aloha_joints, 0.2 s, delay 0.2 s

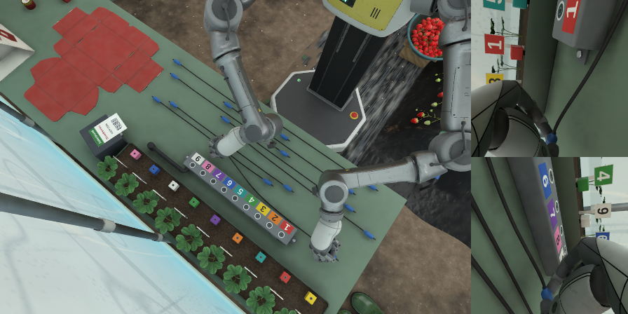R joints 83 22 -93 70 -139 94 -119, 697 -129 855, -5 -71 -71, 100 -7 0, 0, tips 18 41 123, 19 66 124, 7 48 71, -11 45 64. L joints 50 47 -67 84 10 -77 41, 758 392 855, 5 71 -71, -100 7 0, 1, tips 18 -39 122, 18 -65 124, 7 -48 72, -11 -45 64. Torso joints 721. Base. Camera 932 191 1817, -23 -23 -95, -63 78 -3
[0.868, 0.822, -1.161, 1.468, 0.175, -1.347, 0.721, 0.01, 0.018, -0.039, 0.122, 0.018, -0.065, 0.124, 0.007, -0.048, 0.072, -0.011, -0.045, 0.064, 1.446, 0.392, -1.628, 1.222, -2.419, 1.636, -2.083, 0.00, 0.018, 0.041, 0.123, 0.019, 0.066, 0.124, 0.007, 0.048, 0.071, -0.011, 0.045, 0.064, 0.721, 0.000, 0.000, 0.000]

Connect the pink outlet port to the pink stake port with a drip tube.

[0.890, 0.755, -1.144, 1.539, 0.076, -1.494, 0.817, 0.00, 0.018, -0.043, 0.121, 0.020, -0.061, 0.123, 0.007, -0.048, 0.072, -0.011, -0.044, 0.064, 1.481, 0.470, -1.659, 1.334, -2.504, 1.586, -2.013, 0.00, 0.019, 0.046, 0.121, 0.020, 0.060, 0.122, 0.007, 0.048, 0.071, -0.011, 0.045, 0.064, 0.721, 0.000, 0.000, 0.000]
